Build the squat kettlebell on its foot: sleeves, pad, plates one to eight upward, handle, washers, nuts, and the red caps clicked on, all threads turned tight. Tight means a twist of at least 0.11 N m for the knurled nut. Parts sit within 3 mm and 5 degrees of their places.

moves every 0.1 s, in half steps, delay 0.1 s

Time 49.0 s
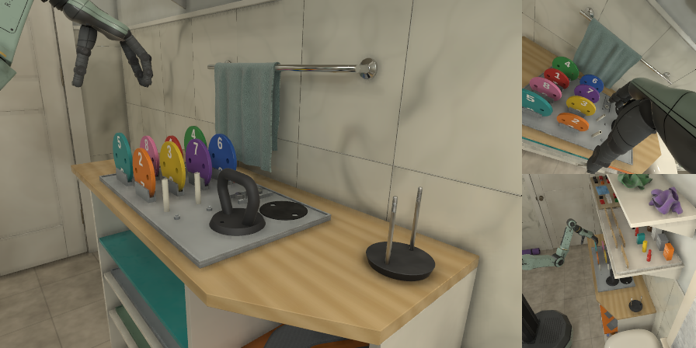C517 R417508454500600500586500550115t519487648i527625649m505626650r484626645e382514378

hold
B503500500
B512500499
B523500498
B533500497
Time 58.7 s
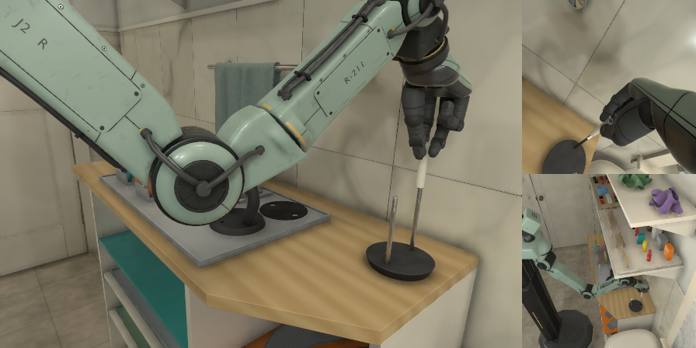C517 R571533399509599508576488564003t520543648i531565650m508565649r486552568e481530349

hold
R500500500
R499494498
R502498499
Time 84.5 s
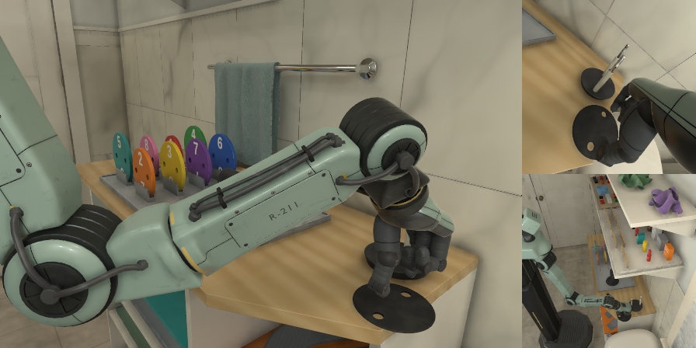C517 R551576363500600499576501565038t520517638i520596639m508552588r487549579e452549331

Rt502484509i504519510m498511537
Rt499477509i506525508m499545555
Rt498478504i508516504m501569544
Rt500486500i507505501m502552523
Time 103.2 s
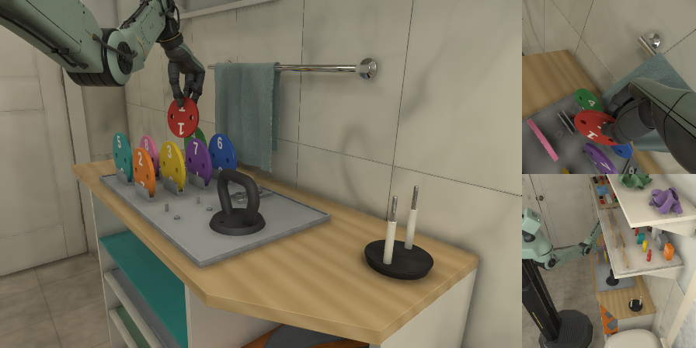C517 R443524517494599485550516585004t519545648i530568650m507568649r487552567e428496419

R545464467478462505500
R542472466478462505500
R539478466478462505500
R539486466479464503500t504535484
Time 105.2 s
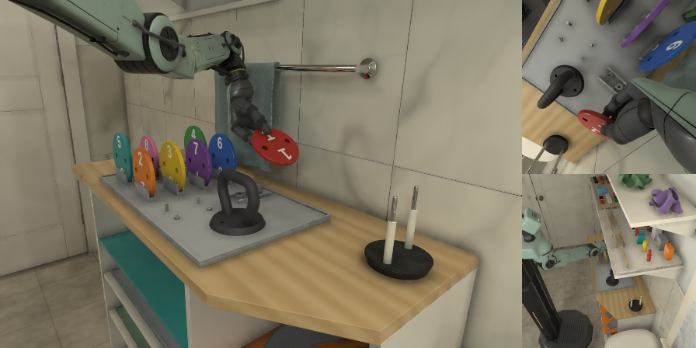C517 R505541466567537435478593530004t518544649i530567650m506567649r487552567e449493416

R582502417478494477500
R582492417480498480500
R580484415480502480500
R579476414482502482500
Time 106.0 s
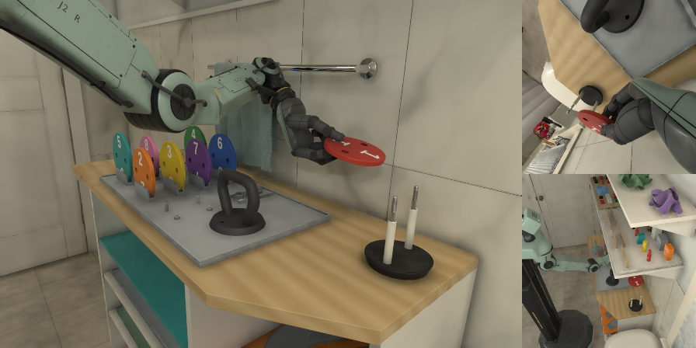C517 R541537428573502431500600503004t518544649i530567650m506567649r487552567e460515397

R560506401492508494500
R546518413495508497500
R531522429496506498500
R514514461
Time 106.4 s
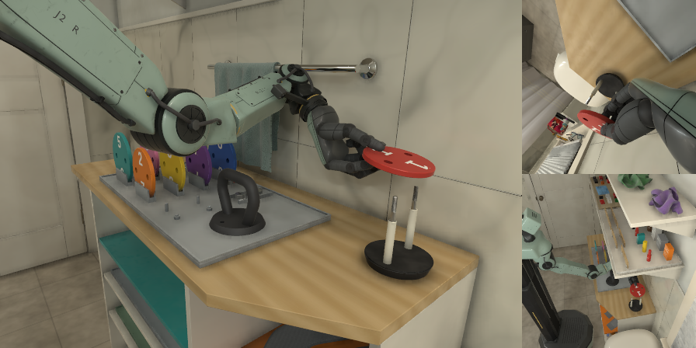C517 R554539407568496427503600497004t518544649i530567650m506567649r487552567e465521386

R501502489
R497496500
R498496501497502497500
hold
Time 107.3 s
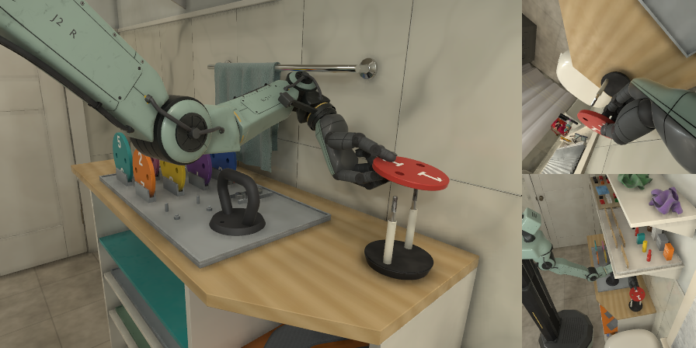C517 R556541402567495426503600496004t518544649i530567650m506567649r487552567e466523384

R497494497497500497500
hold
R498496501
Rt503537482m500486494
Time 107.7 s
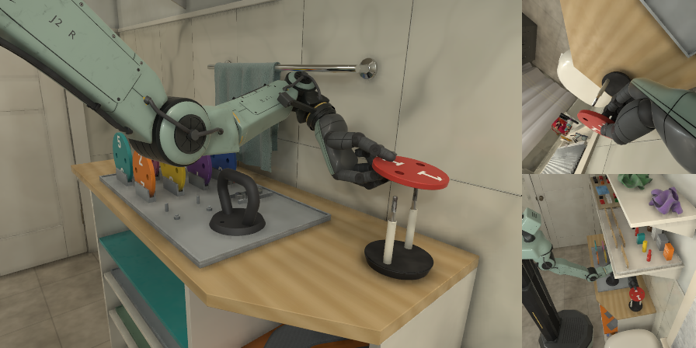C517 R556541402567495426503600496004t518544649i530567650m506567649r487552567e465524383

R499500498503500500500
R500512497512502508500
R500520494515502511500
R502522496509502508500
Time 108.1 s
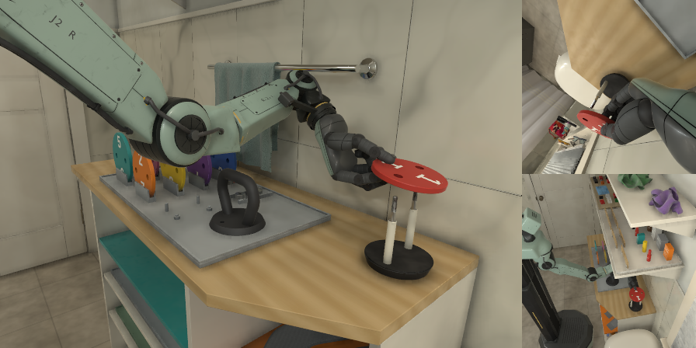C517 R556543402567500426500600501004t518544649i530567650m506567649r487552567e466523383

R500522497504500502500
R500520497
R499524498499500498500
R499530498
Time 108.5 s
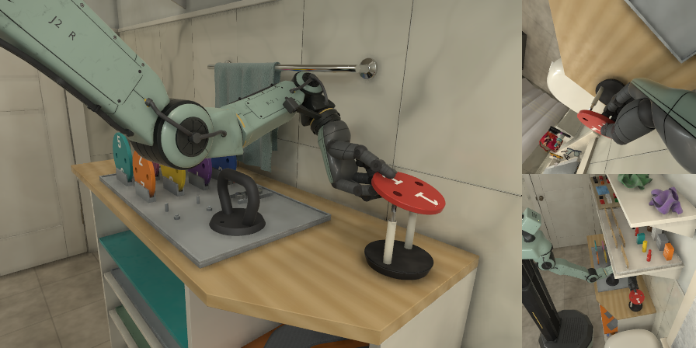C517 R556549401566507426496600506004t518544649i530567650m506567649r487552567e467524381

R500534500
R500536500
R499528498
hold
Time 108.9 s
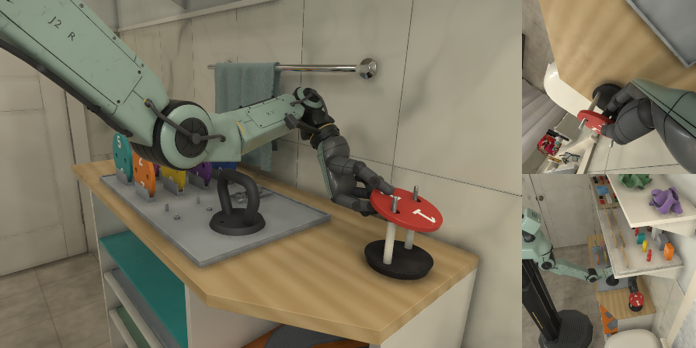C517 R556557401566507425496600506004t518544649i530567650m506567649r487552567e467524381

R499498498
hold
hold
R499502498511500509500t501521492i499489496m500492497
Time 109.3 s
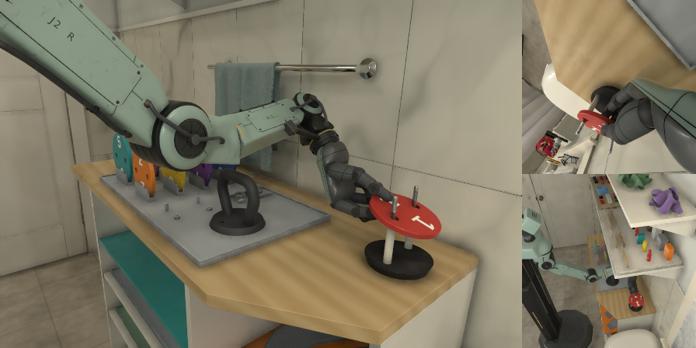C517 R556559401566507425496600506004t518544649i530567650m506567649r487552567e466525381

R497504500521500519500t500502500i500499500m500499500
R499502496524500522500t500499500i500501500m500501500
R500506494524500522500
R505510493524500522500t500500499i499501499m500501499
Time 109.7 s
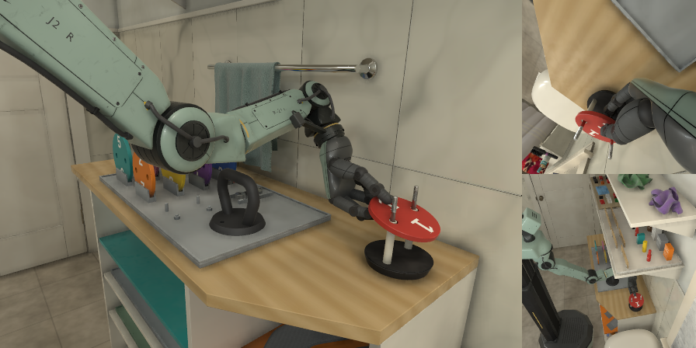C517 R556560401564527428483596521008t518542649i530569650m506569649r487552567e469525378

R506512492524500522500t500499500
R506512492525500523500t500495500i499502499m500504500
R505514490525500523500t501491500i500506499m500509501r500498505
R506516492525500523500i501508499m501510501r500499506
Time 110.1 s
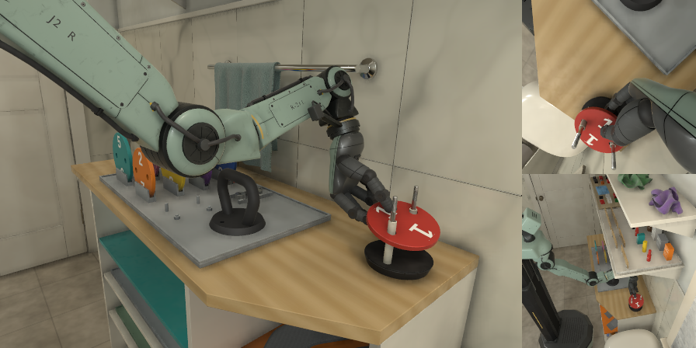C517 R557564400559548435469588536011t518541649i529573650m506571649r487552567e473525374

R506518492525500523500i501506499m501507500r500499506
R503520492525500523500t501498500i501502499m501503500r500499506
R502520493524500522500i501499500r500498505
R500518497515500514500m501499500r500498505
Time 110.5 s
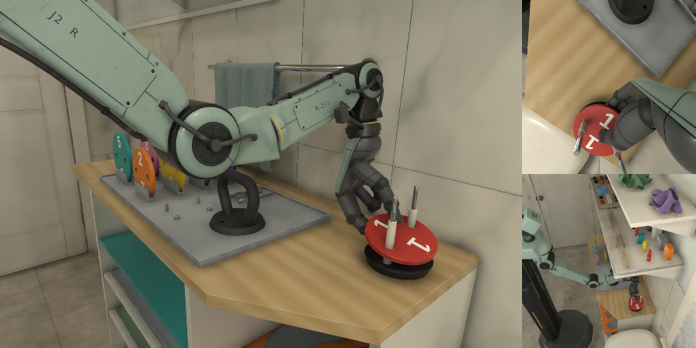C517 R558569399549568446455573552029t519534648i530583649m507580649r487550575e478524369

R500516500i501497500
R498514501i500496500m500498500
R497510503i500495500
R489502509i499494499
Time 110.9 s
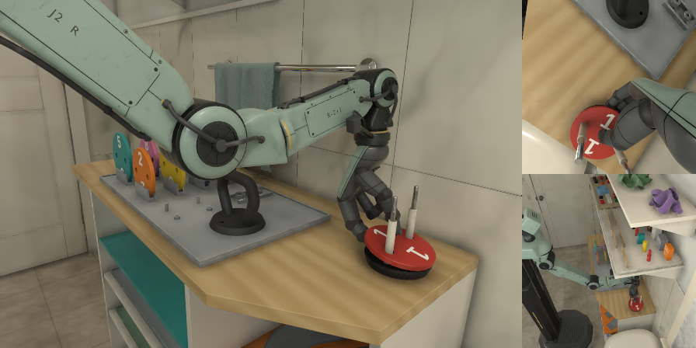C517 R558573399545574450451567556030t519533648i532583650m508581650r487548580e480523367

R485500516m500498500
R481500521i499496499
R480496523i499497500
R474486528
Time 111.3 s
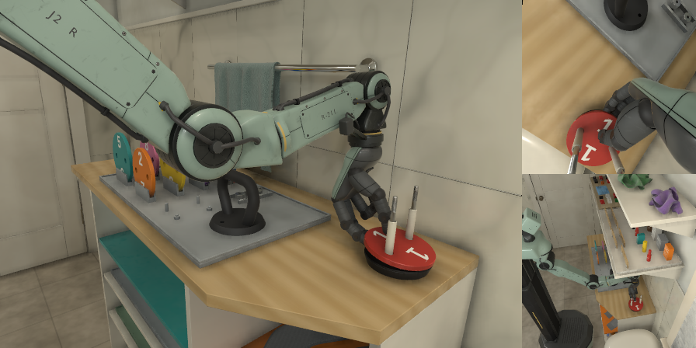C517 R554574403545574450451567556027t519533649i531579650m508579650r487548580e478524369

R467476536
R455478552507510502500i500501500m500500499
R443484572515524505500m500501500
R430488587523538509500
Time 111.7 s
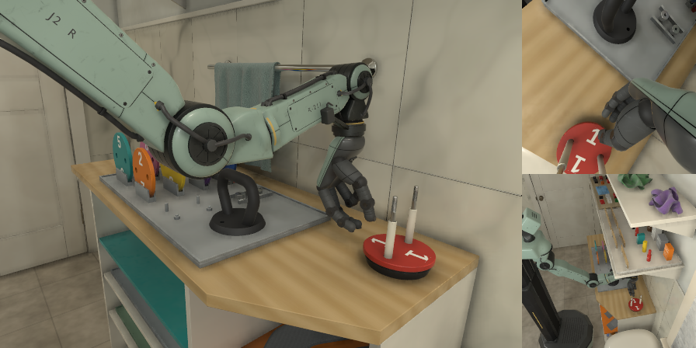C517 R547570411543576451453565559025t519533649i530577650m508578650r487548580e475524372

R416486596528548511500
R406480594529550512500
R403470586527550513500
R398462577526550515500
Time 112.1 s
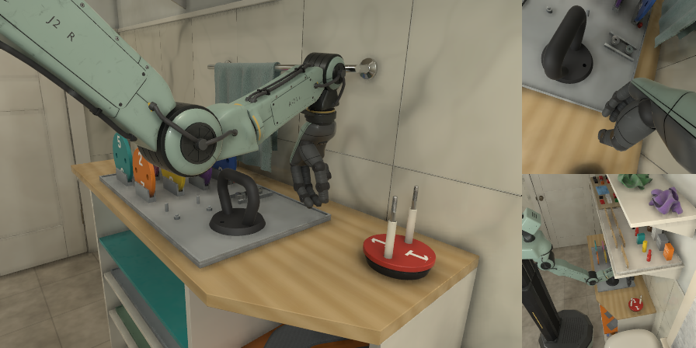C517 R528567431522587455472549583026t519533649i530578650m508579650r487548580e470526376

R397456570526548515500
R390456560524546516500
R385456554524546516500
R379460546524548516500
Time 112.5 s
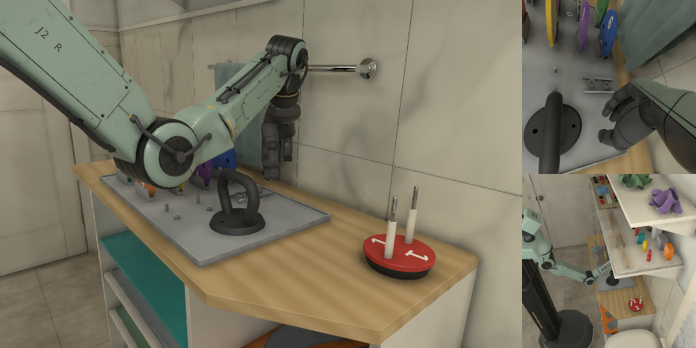C517 R501556450495596472505528596026t519533649i530578650m508579650r487548580e457533376

R375464539524548516500
R372468528524548516500
R368474521524550516500
R366478515526550518500
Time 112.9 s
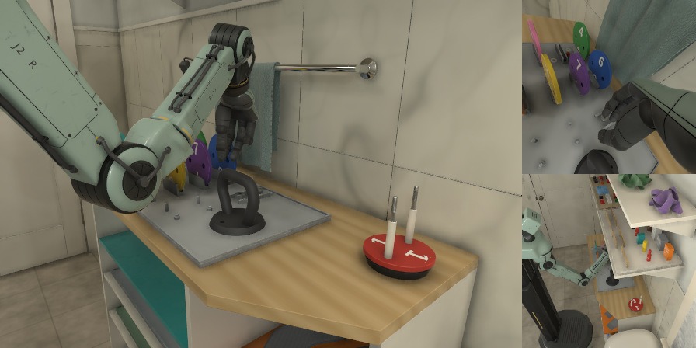C517 R476549458480598492534514593026t519533649i530578650m508579650r487548580e446540373

R364482511527548516500
R375486507529544515500
R385492504527538513500
R399502505523534512500
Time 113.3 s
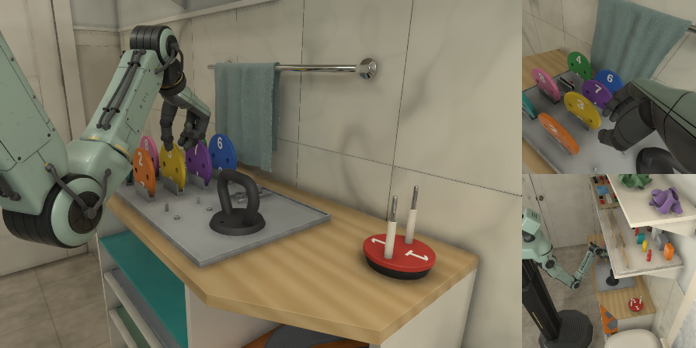C517 R446544462472593521565502576026t519533649i530578650m508579650r487548580e428548362

R417514511521528509500
R445518510514516507500
R477510504505506503500
hold
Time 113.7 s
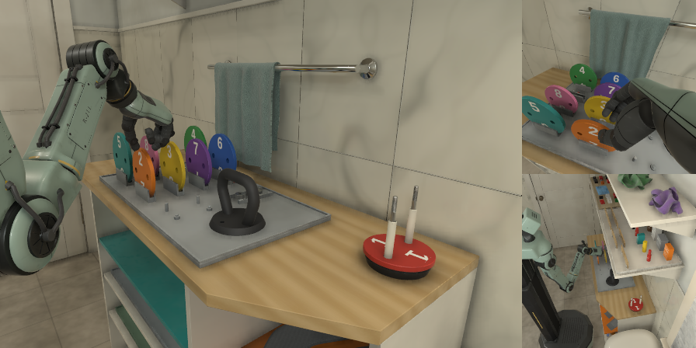C517 R428546465472587541579496561026t519533649i530578650m508579650r487548580e419552351

hold
R500500500
hold
R498506504t500503500i500497500m500496500
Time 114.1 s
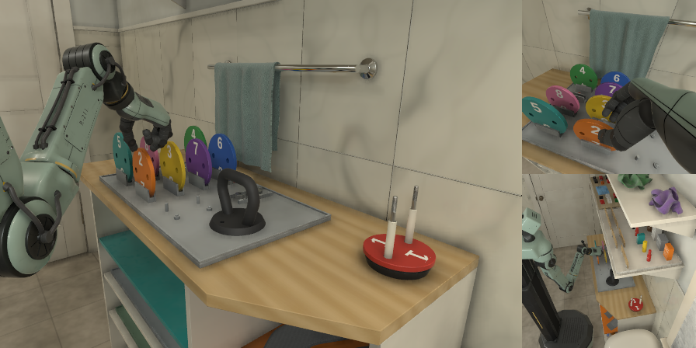C517 R428546465472587542579496561026t519533649i530578650m508579650r487548580e419552351

R497518508t500505500i500496500m500495500
R495524512i500496500m500495500
R495526512t500504500i500496500m500495500
R495526512t500504500i500496500m500495500
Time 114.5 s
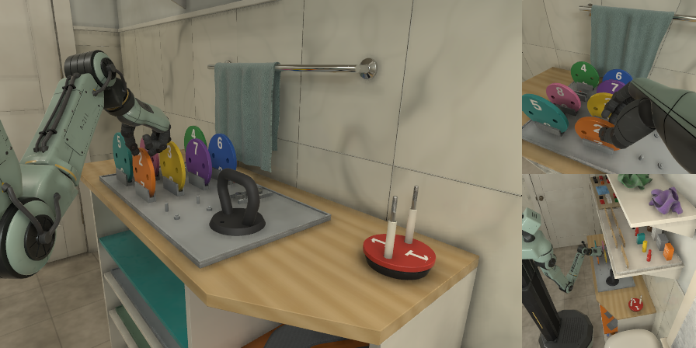C517 R427551467472587541579497561016t520538649i530574650m508573650r487548580e419552350

R492526512t500504500i500496500m500495500
R495520510501502502500t500504500i500495500m500494500
Rt500504500i500495500m500494500
R500500500500500500500t500499500i500495500m500500499
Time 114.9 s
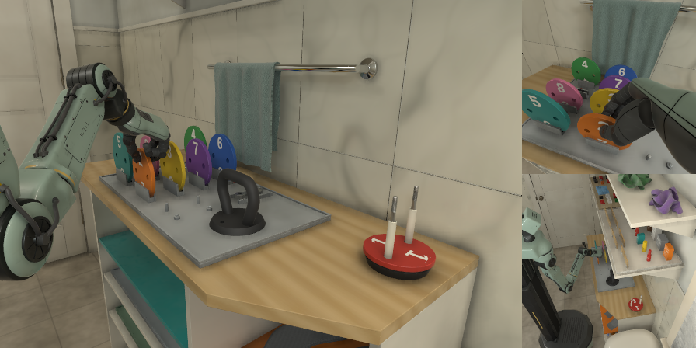C517 R426555469472586542580497560008t520541649i531569650m508568651r487548580e419552350

R499500498i500497500
Rt501515495i499495497m499492496r500500499
Rt503529489i498489495m499485494r500500496
Rt505539483i496484492m498481491
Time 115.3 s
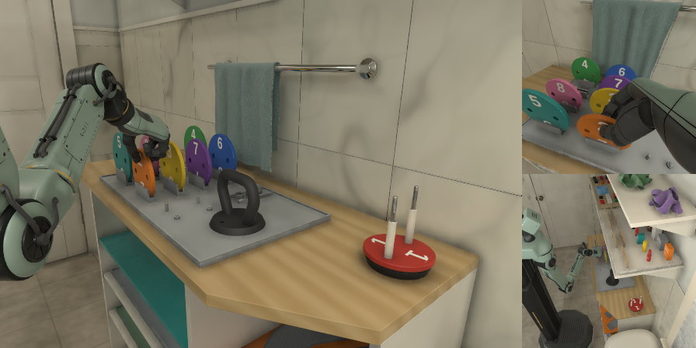C517 R426555469472587542580497560005t520543648i531567649m508566650r487548578e419552350

Rt504536484r500500496
Ri497483493m500481490r500500497
Rr500500497
R500486500r500501497
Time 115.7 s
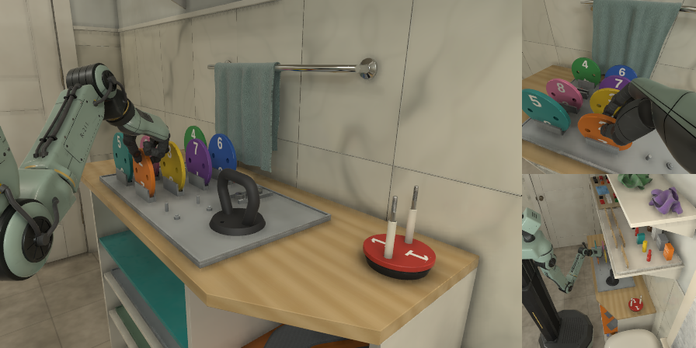C517 R426555469472587542580497560004t520544648i531567649m507566650r487548574e419552350

R500458500r500501497
R501428502
R505406496m495482490r500501497
R518398490501504502500
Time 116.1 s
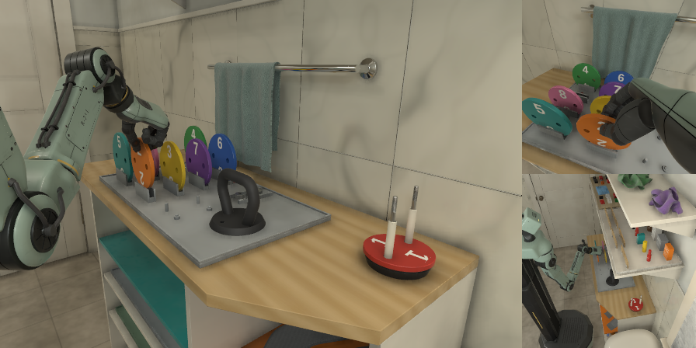C517 R426543469472587542580497560004t520543648i532566649m512566650r487549570e419551357

R535394486501508502500
R558402479501512502500t504536483i495485493m495481490r500501498
R582416472503518500500
R598438466501522502500
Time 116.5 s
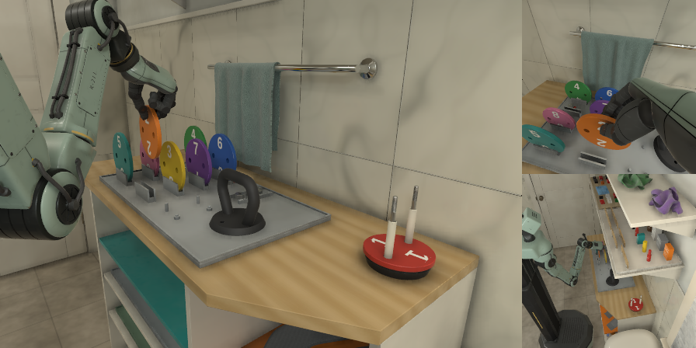C517 R435526466475586544584497554004t519543648i530566650m508566650r487551568e421547366

R606458464500524503500
R610476466500524503500
R613492469498526504500
R613504472495528507500
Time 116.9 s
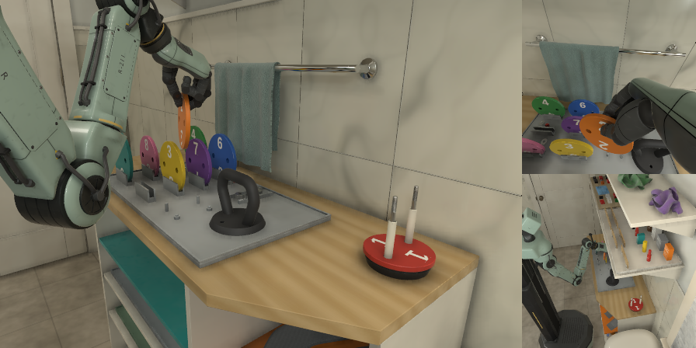C517 R459519459481585548592499538004t518543648i528567650m505565650r487551567e429544371

R614516473495528510500
R614526479493528511500
R610532484493528514500
R607538487493528519500
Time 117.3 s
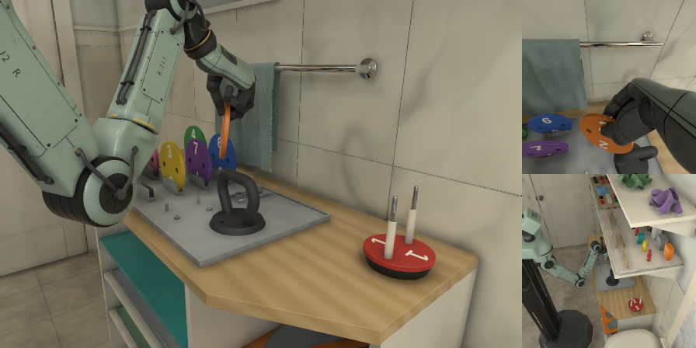C517 R484524454484586548598509518004t518543648i528567650m505565650r487551567e439543370

R607546487494530524500
R606544488495530525500
R602542486498530528500
R596534483499530530500
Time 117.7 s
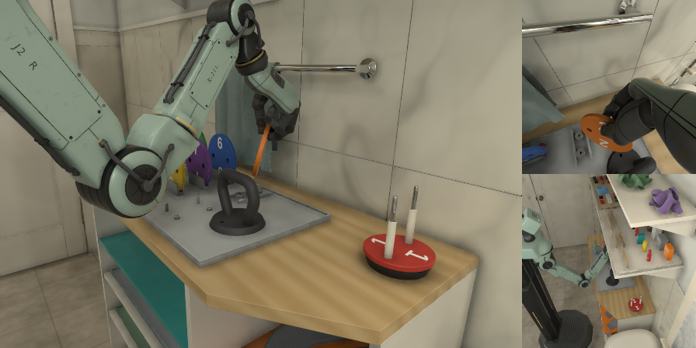C517 R507535452477585548596528496004t518543648i528567650m505565650r487551567e450539371

R591524480503530531500
R587514475506528532500
R585504467510528531500
R581496459513528531500
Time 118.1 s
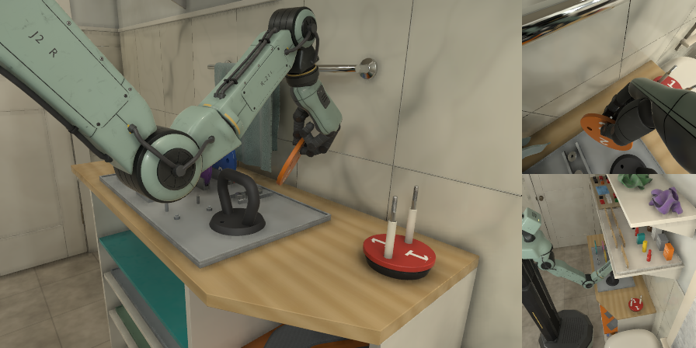C517 R530542447468575558581553476004t518543648i528567649m505565650r487551567e467531370

R577488455515528529500
R574482447518526530500t505536483m502482489r500501500
R570478440522524529500
R565474431523524527500
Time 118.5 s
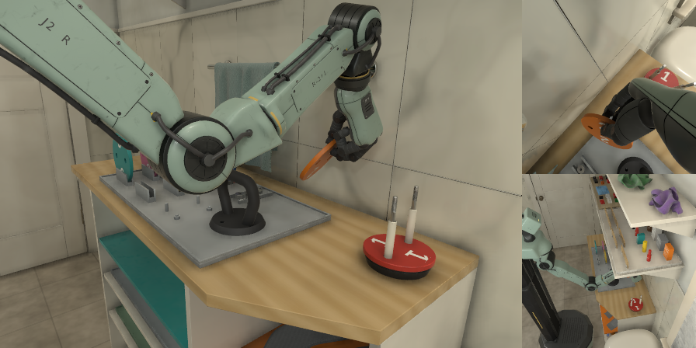C517 R544539439466561571564571470004t518543648i528566649m504565649r487551567e477527365

R558472424523524527500
R552472413526520528500
R545476406529518528500
R541484397531518526500
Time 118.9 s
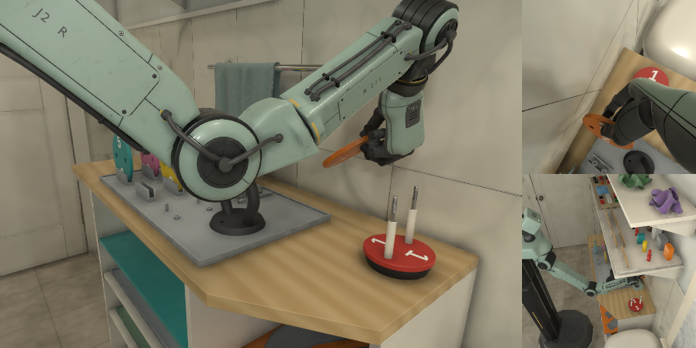C517 R558533419469536588541589478004t518543648i528566649m502565649r487552567e487525349

R535492391531516526500
R530506387533512527500
R528520389536510524500t504536483i499484493m504481490
R525534400535508520500
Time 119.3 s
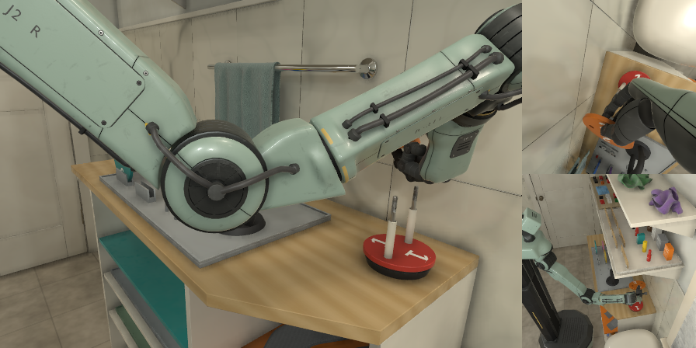C517 R565533398474512596523597494004t518543648i528566649m503565648r487552567e488526337

R520542419531506515500
R512534450522504510500
R503512482510502505500
R497496500503500503500
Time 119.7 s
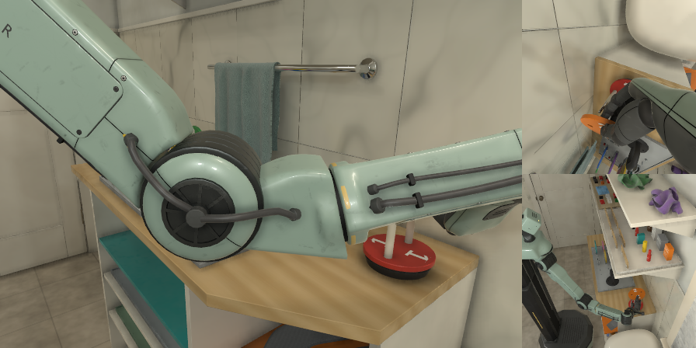C517 R570541383478491597514598512004t518543648i530565649m507567649r487552567e488527325

hold
hold
R498506501492500507500
R500518503481498511500
